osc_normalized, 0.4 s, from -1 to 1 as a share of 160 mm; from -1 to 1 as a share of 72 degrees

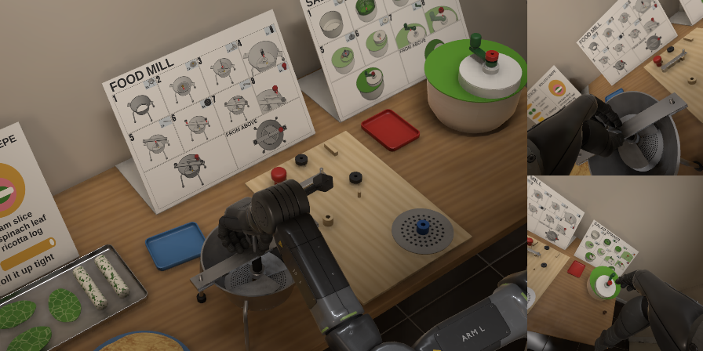R 436 -10 442, 0 0 -100, 100 0 0, 96, tips 15 -12 123, 21 106 124, 4 106 125, -13 107 122, -28 104 102. L 406 600 179, 1 1 -100, -98 -21 -1, 12, tips 15 -33 124, 21 -59 125, 4 -63 126, -13 -56 122, -28 -58 109. Base. Camera -566 945 1350, 67 -26 -70, -41 -91 -6

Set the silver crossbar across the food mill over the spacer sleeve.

[0.000, 0.000, 0.000, 0.000, 0.000, 0.000, -1.00, 0.000, 0.000, 0.000, 0.000, 0.000, 0.000, 0.000, 0.000, 0.000, 0.000, 0.000, 0.000, 0.000, 0.000, 0.000, -0.001, 0.005, 0.012, 0.000, 0.000, 0.000, 0.63, -0.004, 0.115, 0.022, 0.003, -0.096, 0.014, -0.001, -0.068, 0.005, 0.000, -0.083, 0.003, 0.000, -0.070, 0.006, 0.000, 0.000, 0.000]
